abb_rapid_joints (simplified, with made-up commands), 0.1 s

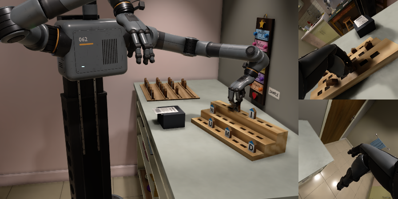R joints 91 55 -52 105 -108 97 -114, 505 -21 1240, 0 0 -100, 100 0 0, 96, tips 17 -13 122, 29 106 123, 6 107 125, -18 107 121. L joints 5 75 0 78 107 -102 -105, 405 554 953, 1 6 -100, 15 99 7, 7, tips 17 -36 123, 25 -59 125, 6 -59 125, -14 -43 56. Torso joints 712. Base. Camera 1330 -487 1400, -81 50 -30, 52 85 -1
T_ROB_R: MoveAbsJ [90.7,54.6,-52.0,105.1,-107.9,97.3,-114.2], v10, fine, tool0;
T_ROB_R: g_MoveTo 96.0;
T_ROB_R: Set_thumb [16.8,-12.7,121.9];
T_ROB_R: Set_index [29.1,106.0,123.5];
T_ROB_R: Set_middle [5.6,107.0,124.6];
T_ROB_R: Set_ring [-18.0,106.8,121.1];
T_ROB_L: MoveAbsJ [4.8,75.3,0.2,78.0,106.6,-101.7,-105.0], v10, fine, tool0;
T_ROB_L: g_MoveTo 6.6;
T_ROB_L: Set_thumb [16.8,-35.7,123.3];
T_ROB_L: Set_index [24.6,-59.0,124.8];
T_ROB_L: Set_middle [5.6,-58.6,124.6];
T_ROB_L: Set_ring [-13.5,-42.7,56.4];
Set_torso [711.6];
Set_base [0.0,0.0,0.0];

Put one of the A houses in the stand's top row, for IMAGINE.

T_ROB_L: MoveAbsJ [4.6,75.4,0.2,78.2,106.7,-101.6,-104.9], v10, fine, tool0;
T_ROB_L: g_MoveTo 0.0;
T_ROB_L: Set_thumb [17.8,-42.7,121.3];
T_ROB_L: Set_index [24.6,-55.0,123.8];
T_ROB_L: Set_middle [5.6,-55.6,123.5];
T_ROB_L: Set_ring [-13.5,-42.8,56.4];
